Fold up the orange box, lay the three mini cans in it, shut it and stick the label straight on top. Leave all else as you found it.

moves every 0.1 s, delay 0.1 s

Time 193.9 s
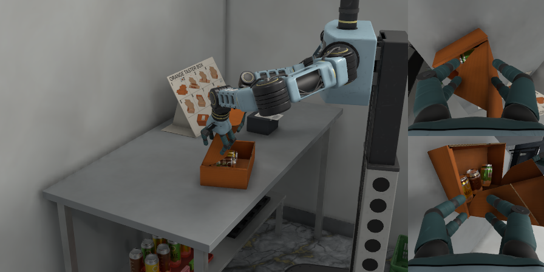C522 R529694746471562427478421442035t519475631i519526631m481525631r481475631e620649798 L511686679494593536421474555055t519536631i519465631m481464632r481538631e547613593

R512522498e506503499 L505524498m500501500r500495500
R510523498i500502500 L502523499e497506506
R508523499 L500522498r500494500
R507522499i500501500 L499520499m500503499r500493500
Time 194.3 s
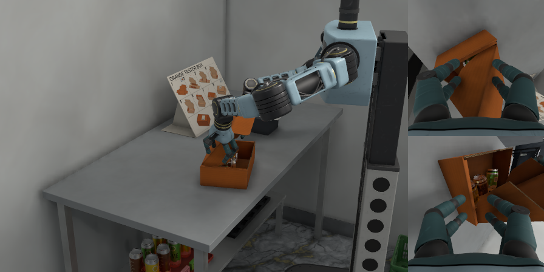C522 R533701746472562427478421443036t519475631i519527632m481525631r481475631e622650797 L513694678494593536421474555055t519536631i519465631m481463632r481539631e548616593

R505516499 L499514499
L500508499r500493500
Ri500500499
Lm500504500r500493500
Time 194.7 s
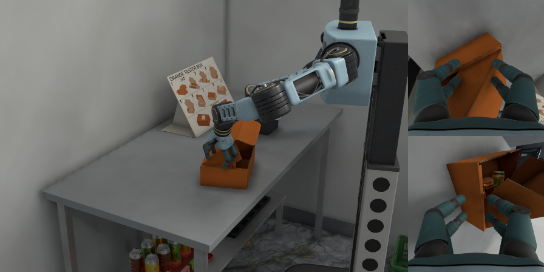C522 R534707746472562427478421443036t519475631i519527631m481525631r481475631e623651796 L513699678494593537421473555055t519536631i519465631m481463631r481537631e547617595

hold
Ri500500501 Lm500505500
Lr500493500
hold
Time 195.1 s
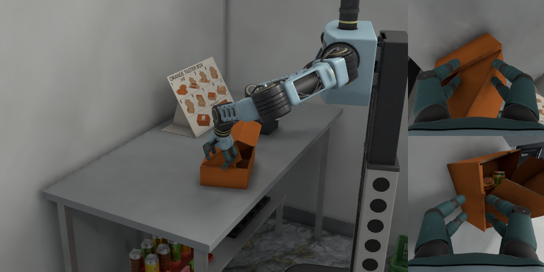C522 R534707746472562427478421443034t519475631i519525630m481525631r481475631e623652796 L513699678494593537421473555055t519536631i519465631m481463631r481537631e547617595

R500499499
Lm500505499r500492500
Ri500502501
hold
R500500499
Ri500503500 Lr500492500
hold
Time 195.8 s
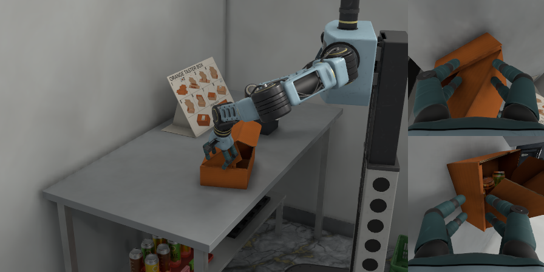C522 R534707746472562427478421442033t519475631i519525631m481525631r481475631e623651796 L513699678494593537421473555055t519536631i519465631m481465631r481536631e547617595

R504496502i500503500 L500502499498499499500
R512489509501500500500i500503500 L501502499496499498500r500492500
R524475513506500499500i500503500 L501502499495499497500m500503500
R536459510513500498500i500501500 L502502499494499497500
R543447501519499497500i500499500 L502502499494499497500r500492500
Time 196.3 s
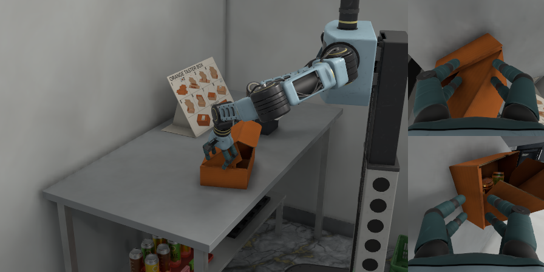C522 R537704748472563428477422441036t519475631i519527631m481525631r481475631e626649799 L513699678495594535420475555055t519536631i519465631m481465631r481536631e547617595

R547444490523497495500 Lr500492500
R544448477523495494500 Lr500492500
R539455464523494493500i500499500 Lm500502500
R530465453522493492500
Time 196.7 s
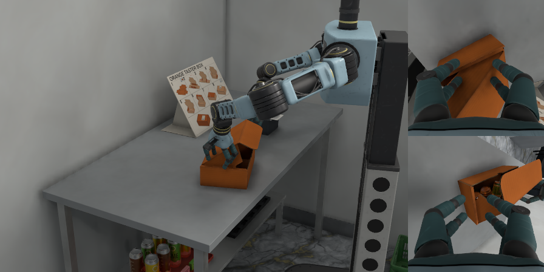C522 R552687747476580445476440424035t519475631i519526631m481525631r481475631e633631810 L513699678497595531420479556055t519536631i519465631m481466631r481536631e545617597

R520473444522493491500
R505482439521493491500
R489488435521493490500 Lm500501500
R483500445518494492500
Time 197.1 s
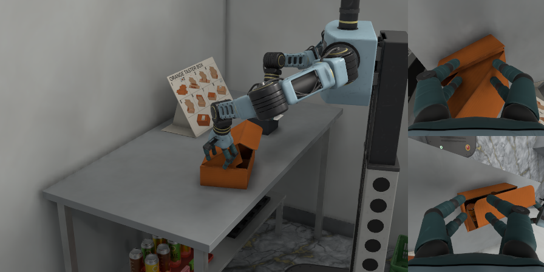C522 R560678731487593465477463410035t519475631i519526631m481525631r481475631e620641804 L513699678497595530420479556055t519536631i519465631m481465631r481535631e545617597

R488515465512495495500
R495528486
R498533499
R494530504
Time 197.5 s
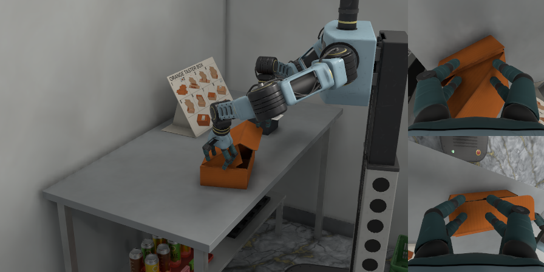C522 R556682717496598480481480404035t519475631i519526631m481525631r481475631e600651789 L513699677497595531420479556055t519536631i519465631m481464631r481535631e545617597

R487526505
R483522505 Lm500502500r500493500
R482518504r500498500 L500500500r500494500
R485512503
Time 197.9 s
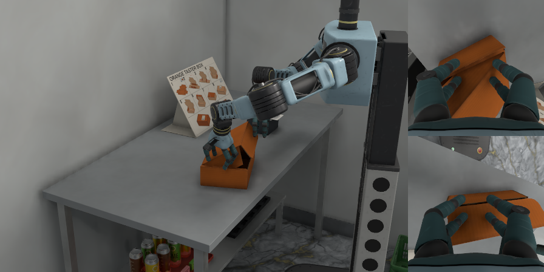C522 R552691719496598480481480404035t519475631i519526631m481525631r481476631e601652788 L513700677497595530419480556055t519536631i519465631m481464631r481534631e545617597

Rr500497500 Lr500496500
Rr500497501 Lm500503500
R499501501r500497501 Lr500497499
Rr500497501
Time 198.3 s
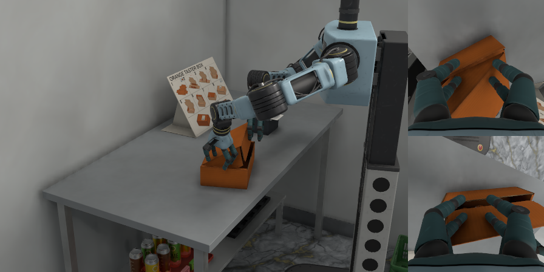C522 R549694719496598480481479404035t519475631i519526631m481525631r481475630e600652787 L513700677497595530419480556055t519536631i519465631m481464631r481533632e545617598

Lm500503500r500498499
hold
Lr500499500
Rr500497501 L501500501
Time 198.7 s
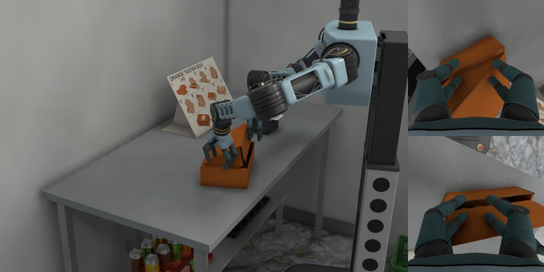C522 R548694719496598480481479404035t519475631i519526631m481525631r481475631e601652787 L513700677497595530419480556055t519536631i519465631m481464631r481533631e545617598

Lr500500499
Lr500500499
Lr500501500
hold
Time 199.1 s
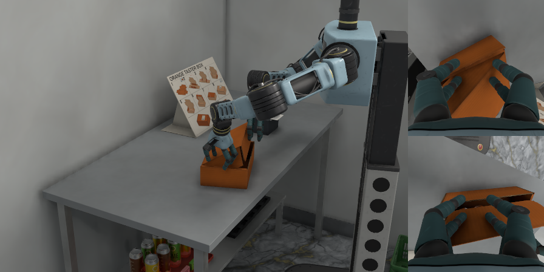C522 R548694719496598480481479404035t519475631i519526631m481525631r481474631e601652787 L513700677497595530419480556055t519536631i519465631m481465631r481534630e545617598

Lm500503499
Lm500502499
R500502501 L501500501499500500500r500501501
R500508502500499500500 L502502501496498498500
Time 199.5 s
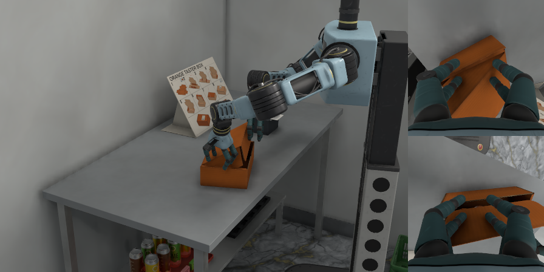C522 R548694719496598480481479404035t519475631i519526631m481525631r481474631e601652787 L513700677497595530419480556055t519536631i519465631m481465631r481535631e545617598

R501515503500498500500r500499501 L504505500492497496500
R503516502500497500500 L504507500490497495500
R504512501 L504507499490498495500m500501500
R506507499r500499500 L503507498490499495500
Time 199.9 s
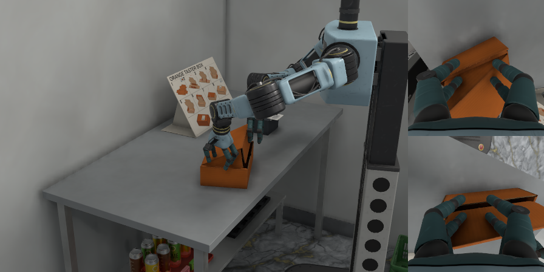C522 R549698720496598480482480404035t519475631i519526631m481525631r481474632e601652788 L514701677500597524418486555055t519536631i519465631m481466631r481536631e543617601

R507504499 L503508498491500495500m500500501
R506502498r500500499 L502508497493500495500
Rr500501499 L502506498495500497500m500499501
Lm500499500
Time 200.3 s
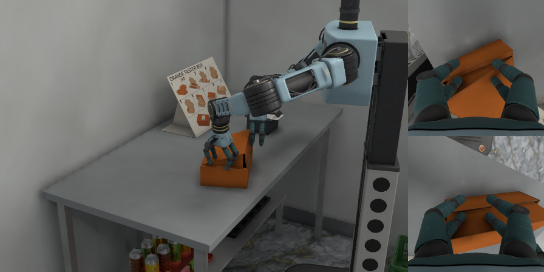C522 R551700720496598480484479404035t519475631i519526631m481525631r481473632e603653788 L515702677504599516417495555055t519536631i519465631m481466631r481537631e541617605

Rr500501500 Lr500498501
Lr500497501
Lr500497500
R505495499501500500500 L501504498r500496500
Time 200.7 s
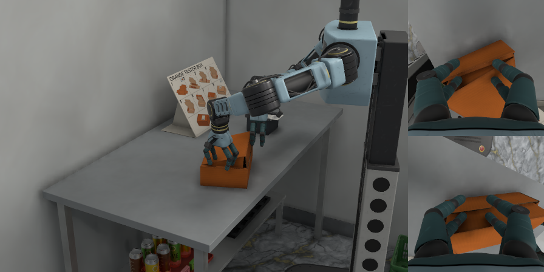C522 R551700720496598480484479404035t519475631i519526631m481525631r481474631e603653788 L515702677505599514417496555055t519536631i519465631m481465631r481537631e541617605

R512485498502500499500
R514476494505500499500
R509472488509499498500 Lr500496501
R494475487511499498500
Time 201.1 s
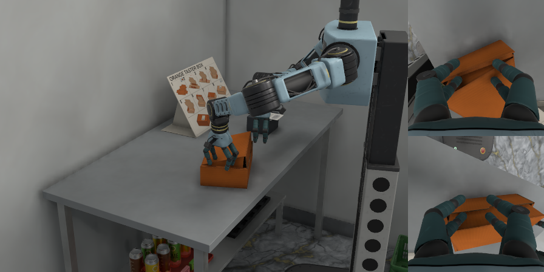C522 R554695719497598483483483403035t519475631i519526631m481525631r481474631e603652788 L514702677505599514417496555055t519536631i519465631m481465631r481537631e541617605

R474484490510499498500 Lr500495501
R454492496508499498500
R438496501507499499500
R438497503506499499500 Lr500494500
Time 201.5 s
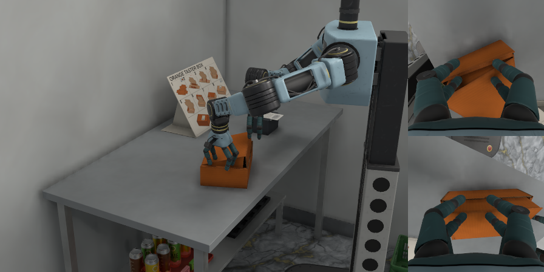C522 R545690716499600494484494401035t519475631i519526631m481525631r481474631e592651780 L514702677505599514417496555055t519536631i519465631m481465631r481537631e541617605

R451499503505500500500
R473508501504500500500
R495521500
R508531499 L502498497
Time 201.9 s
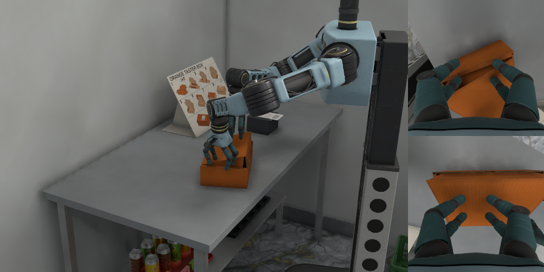C522 R530691717501600500485500401035t519475631i519526631m481525631r481474631e581647773 L514702677505599515417496555055t519536631i519465631m481465631r481536631e541617605

R512532499 L502486495r500494500
R509529499 L501477494498506500500
R507525499 L500472494498516501500r500501500
R505520500 L500475493497530502500r500504500
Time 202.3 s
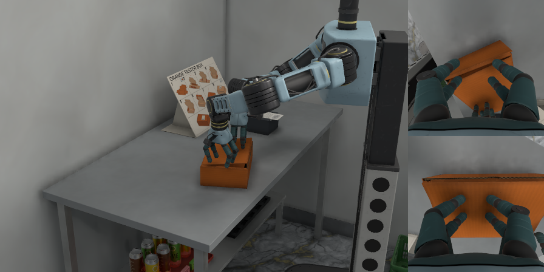C522 R533701716501600500485500401035t519475631i519525631m481525631r481474631e584650772 L514698676505599513418497558055t519536631i519465631m481465631r481531631e541616604

R503514500 L499478493496542504500
R501509501 L498481492496549505500
L497483491496553505500e497486502
R501504501 L496487490495554505500
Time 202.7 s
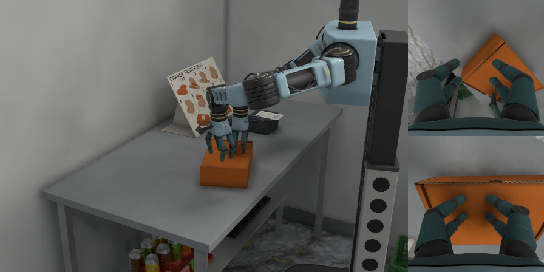C522 R533705716500600500485500401035t519475631i519525631m481525631r481474631e585651772 L514690673505600506453497588055t519536631i519465631m481465631r481535631e541612603

L495491489495554505500
L495495491496545504500
Rm500500501 L497497494498528502500
R501499500
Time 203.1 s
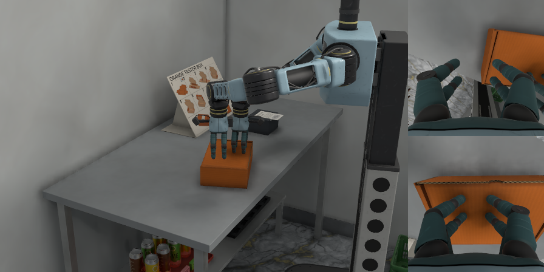C522 R533705716499600500485500401035t519475631i519525631m481526631r481474631e586651772 L512687669502600499509500600055t519536631i519465631m481465631r481535631e540608603

R501490500
R501480501 L501500500
R501470504
R504464514
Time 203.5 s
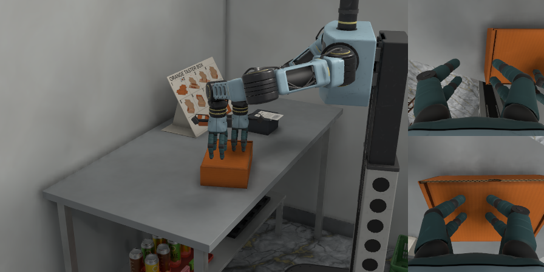C522 R533701716500600500485500401035t519475631i519526631m481526631r481474631e585651772 L512687669502600499515501599055t519536631i519465631m481465631r481535631e541608603

R506460529
R506465534
R505478525
hold
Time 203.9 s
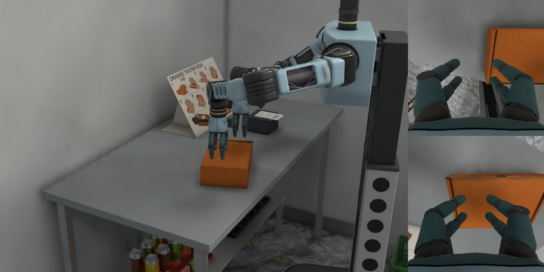C522 R534689725500600500485500401035t519475631i519526631m481526632r481474631e586648779 L512687669501600499515501599055t519536631i519465631m481465631r481535631e541608603

hold
R501499500
hold
hold
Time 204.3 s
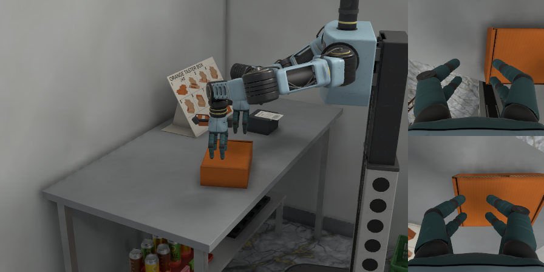C522 R535688726500600500485500401035t519475631i519526631m481526632r481474631e586647781 L512687669501600499515501599055t519536631i519465631m481465631r481535631e541608603

hold
R501500501
R502500501
hold
hold
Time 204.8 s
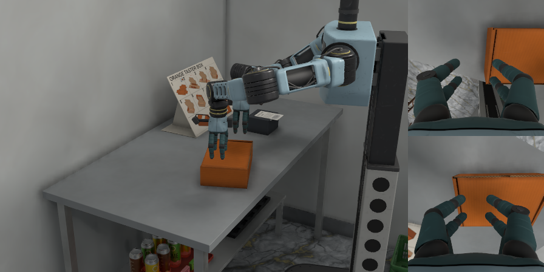C522 R535688726500600500485500401035t519475631i519526631m481526632r481474631e586647781 L512687669501600499515501599055t519536631i519465631m481465631r481535631e541608603

R501500501
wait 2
R513507520508491507500
R525515540517483514500
R535523556524477520500
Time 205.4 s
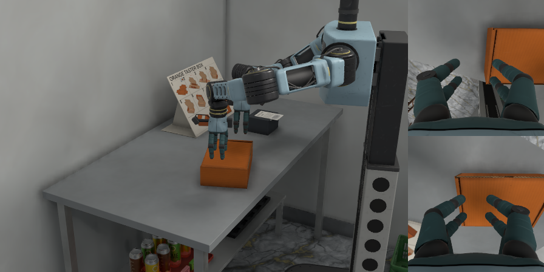C522 R536689729497600504489504401035t519475631i519526631m481526632r481474631e587647782 L512687669502600499515501599055t519536631i519465631m481465631r481535631e541608603

R538527560527475521500
R539529560528476520500
R540528559529476520500
R543525558529477519500
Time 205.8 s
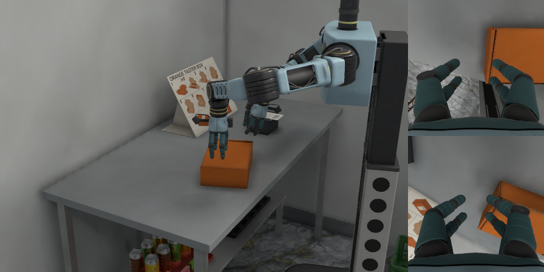C522 R547698750468590529512534407035t519475631i519526631m481526632r481474631e602643798 L512687669501600499515501599055t519536631i519465631m481465631r481535631e541608603

R546520557530478518500
R549514556530479517500
R552509556530480516500
R554503554530481515500
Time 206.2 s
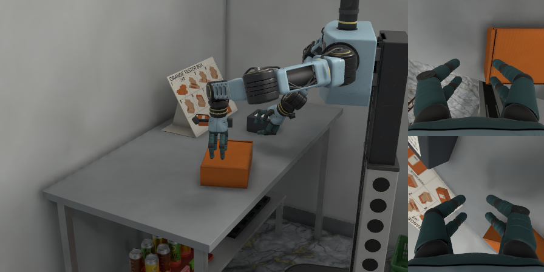C522 R561705770442568544523566428035t519475631i519526631m481526632r481474631e620636808 L512687669501600499515501599055t519536631i519465631m481465631r481535631e541608603

R555499553530482513500
R555495551530484512500
R556493551529486510500
R556491550529487508500
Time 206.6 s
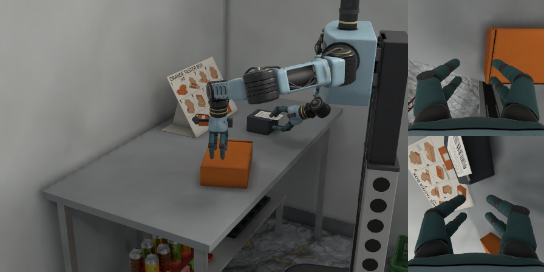C522 R579704789424542549523589459035t519475631i519526631m481525632r481474631e634627812 L512687669501600499515501599055t519536631i519465631m481465631r481535631e541608603

R553491547527489507500
R537493533520493505500
R520496517
hold
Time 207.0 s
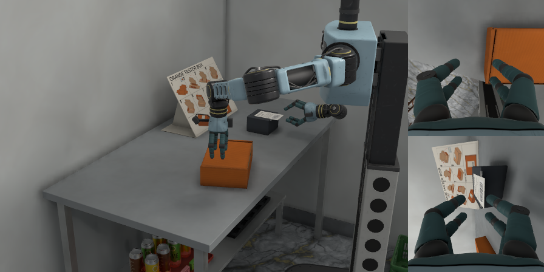C522 R594701803415522548518598488035t519475631i519526631m481525632r481474631e639622813 L512687669501600499515501599055t519536631i519465631m481465631r481535631e541608603

R501499500
hold
R500499499500500500500
hold
hold
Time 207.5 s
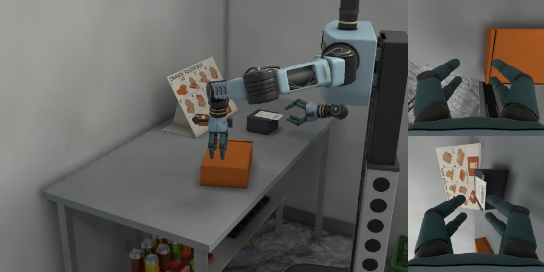C522 R595701804415521549518598490035t519475631i519526631m481525632r481474631e640622813 L512687669501600499515501599055t519536631i519465631m481465631r481535631e541608603

R495510502t500505500i500495500m500494500r500505500
R489520504
R483523507t500506500i500495500m500494500r500505500
R480518509t500506500i500495500m500494500r500505500e488512497
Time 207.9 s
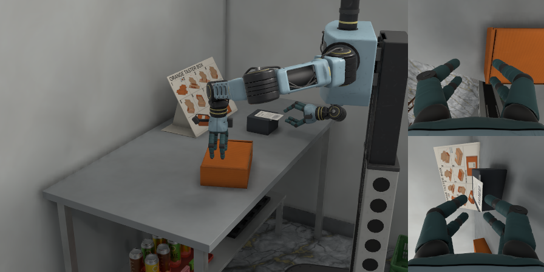C522 R593705805415521548518598490027t519479631i519522631m481521632r481478631e639624812 L512687669501600499515501599055t519536631i519465631m481465631r481535631e541608603

R480510511t500505500i500495500m500494500r500505500
R480505511t500506500i500495500m500494500r500505500
R484502510t500506500i500495500m500494500r500505500
R487500507t500506500i500495500m500494500r500505500
